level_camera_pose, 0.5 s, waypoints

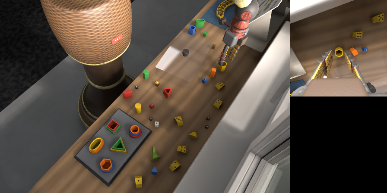R 356 848 716, 0 100 0, -79 0 -62, 45. Base. Camera 1684, -2 85 52, 100 2 0
R589712429500600500421500438045 B500500500

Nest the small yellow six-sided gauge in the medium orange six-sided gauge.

R588718428500600500422500438045
